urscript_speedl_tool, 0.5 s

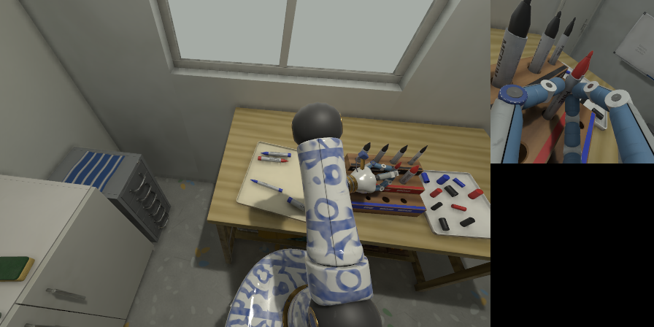R 489 607 430, 97 0 26, 26 0 -97, 9, tips 0 -19 146, 6 5 145, -9 6 144. Base. Camera 751, 0 79 61, 100 0 0

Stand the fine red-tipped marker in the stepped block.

speedl(in_tool([-0.022, -0.001, 0.000, 0.00, 0.00, 0.00]), a=5)
rq_move(255)
set_thumb([0.000, 0.000, 0.000])
set_index([0.000, 0.000, 0.000])
set_middle([0.000, 0.000, 0.000])
set_base([0.000, 0.000, 0.000])
